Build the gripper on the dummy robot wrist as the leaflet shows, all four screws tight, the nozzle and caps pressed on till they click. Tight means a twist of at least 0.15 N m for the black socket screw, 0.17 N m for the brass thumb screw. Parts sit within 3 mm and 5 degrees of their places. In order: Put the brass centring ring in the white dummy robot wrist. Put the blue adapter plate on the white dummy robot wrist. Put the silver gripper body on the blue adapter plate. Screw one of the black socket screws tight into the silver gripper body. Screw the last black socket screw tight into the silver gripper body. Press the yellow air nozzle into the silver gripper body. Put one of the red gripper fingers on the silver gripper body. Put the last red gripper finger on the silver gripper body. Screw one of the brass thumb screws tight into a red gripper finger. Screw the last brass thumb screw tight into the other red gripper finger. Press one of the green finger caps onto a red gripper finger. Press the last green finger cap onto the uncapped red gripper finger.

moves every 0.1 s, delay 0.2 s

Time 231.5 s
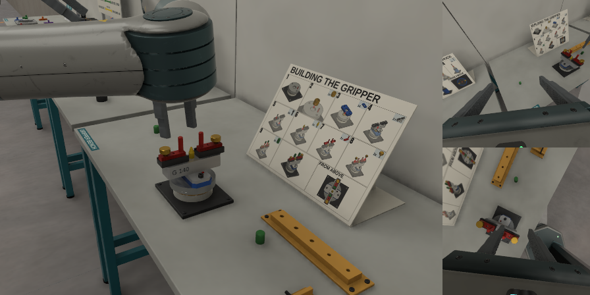C526 R479587447511599490434500425066e485528370 L398542556574566514515504401128e297550588

R554537454485485478500
R546552462486484477500
R538563470487484476500
R533567476489484476500e502537501
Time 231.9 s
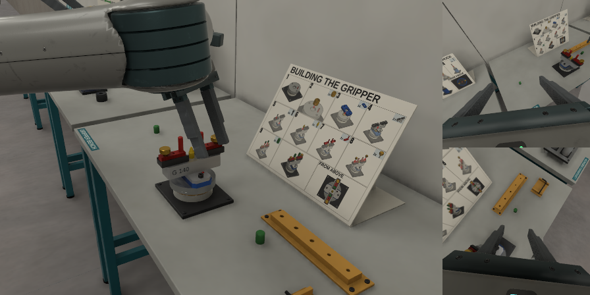C526 R498593431535591478447500415066e483523362 L397542556574566514515504401128e297550588

R529565481491486479500
R527560484493488482500
R522548488496492488500
R516535492498495493500
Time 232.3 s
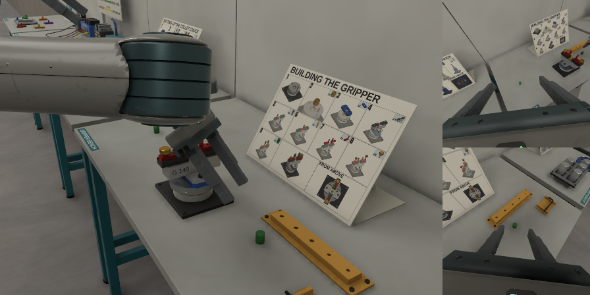C526 R509613423559577475461500408066e483533361 L398542556574566514515504401128e297550588

R509520496
hold
hold
hold
